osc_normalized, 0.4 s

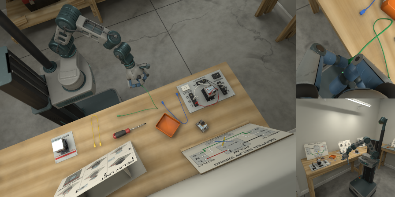R 439 -206 914, 15 -43 -89, -96 -27 -4, 0, tips 0 -6 136, -24 0 98, 0 13 133, -126 0 136. Base. Camera 346 -740 1996, 8 38 -92, 92 -38 -7

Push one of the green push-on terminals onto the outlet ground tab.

[-0.007, 0.090, -0.306, -0.082, -0.022, -0.406, 1.00, 0.000, 0.000, 0.000, 0.000, 0.000, 0.000, 0.000, 0.000, 0.000, 0.000, 0.000, 0.000, 0.000, 0.000, 0.000]
